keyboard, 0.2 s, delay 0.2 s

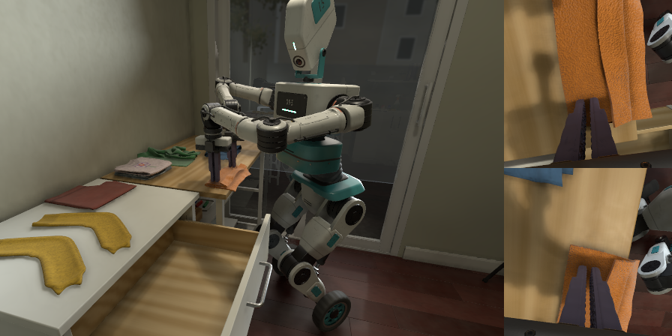R -79 377 1083, 3 100 -1, 97 -3 -25, 6. L -133 377 911, 3 100 0, 97 -3 -25, 7. Base. Camera 1163, 1 34 94, 100 -3 0

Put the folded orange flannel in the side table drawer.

R> f2 z2 L> f1
